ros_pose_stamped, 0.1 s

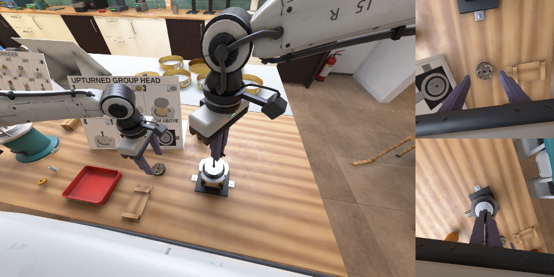R 356 24 197, 0 0 -100, -84 55 0, 4. L 368 251 70, 0 0 -100, -100 -1 0, 71. Base. Head 10 50. Camera 146 13 512, 63 11 -77, 17 -98 0
right_pose: {position: {x: 0.3559, y: 0.0239, z: 0.1966}, orientation: {x: -0.474, y: 0.880, z: 0.002, w: 0.001}}
right_gripper: {position: 0.0042}
left_pose: {position: {x: 0.3677, y: 0.2513, z: 0.0703}, orientation: {x: -0.710, y: 0.704, z: 0.001, w: 0.002}}
left_gripper: {position: 0.0715}
base: {forward: 0.0000, left: 0.0000, turn_left: 0.000}
head: {pan: 0.174, tilt: 0.874}

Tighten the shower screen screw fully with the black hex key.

right_pose: {position: {x: 0.3542, y: 0.0251, z: 0.1956}, orientation: {x: -0.361, y: 0.933, z: 0.002, w: 0.002}}
right_gripper: {position: 0.0000}
left_pose: {position: {x: 0.3679, y: 0.2514, z: 0.0702}, orientation: {x: -0.710, y: 0.704, z: 0.001, w: 0.002}}
base: {forward: -0.0001, left: 0.0000, turn_left: 0.000}
head: {pan: 0.173, tilt: 0.872}
